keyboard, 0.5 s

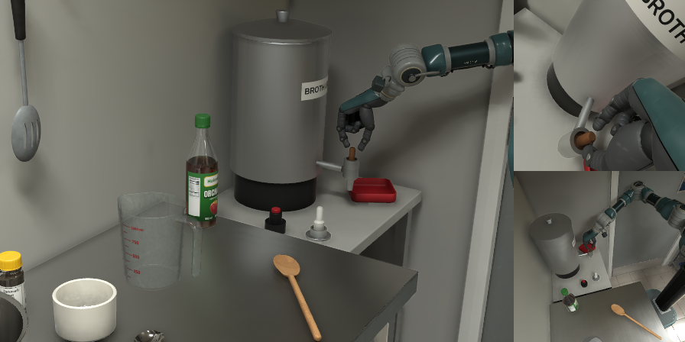R 239 602 1835, -1 100 -1, -84 0 55, 10, tips 15 28 124, 16 63 125, 6 44 74, -10 40 65, -21 40 59. Base. Camera 776, 1 35 94, 100 -3 0

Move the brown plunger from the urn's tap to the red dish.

> f12 z4 thumb -1 -11 3 index -1 15 4 middle 0 1 3 ring 0 0 3 little 1 -1 1
